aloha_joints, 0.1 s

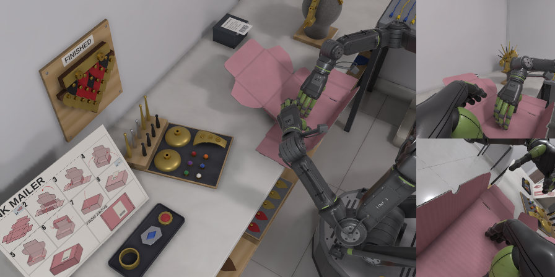R joints 63 36 -70 100 86 -63 -37, 446 -42 16, 9 0 -100, -3 100 0, 84, tips 14 -1 125, 20 98 126, 4 97 125, -12 99 122, -28 97 106. L joints 16 32 2 115 93 -72 -2, 420 139 141, -11 -75 -66, -76 48 -43, 87, tips 15 4 125, 21 -98 125, 4 -98 126, -12 -98 122, -27 -96 106. Torso joints 326. Base. Camera 147 1163 1262, 34 -54 -77, -85 -53 0
[0.276, 0.564, 0.034, 1.999, 1.625, -1.262, -0.035, 0.91, 0.015, 0.004, 0.125, 0.021, -0.098, 0.125, 0.004, -0.098, 0.126, -0.012, -0.098, 0.122, -0.027, -0.096, 0.106, 1.095, 0.621, -1.228, 1.748, 1.496, -1.098, -0.646, 0.88, 0.014, -0.001, 0.125, 0.020, 0.098, 0.126, 0.004, 0.097, 0.125, -0.012, 0.099, 0.122, -0.028, 0.097, 0.106, 0.326, 0.000, 0.000, 0.000]

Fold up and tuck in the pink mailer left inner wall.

[0.198, 0.546, 0.087, 2.048, 1.734, -1.301, -0.339, 0.91, 0.015, 0.004, 0.125, 0.021, -0.098, 0.126, 0.004, -0.099, 0.126, -0.012, -0.099, 0.122, -0.028, -0.099, 0.105, 1.087, 0.614, -1.247, 1.738, 1.475, -1.102, -0.642, 0.89, 0.015, -0.003, 0.124, 0.021, 0.097, 0.126, 0.004, 0.098, 0.126, -0.012, 0.099, 0.122, -0.028, 0.099, 0.105, 0.325, 0.000, 0.000, 0.000]
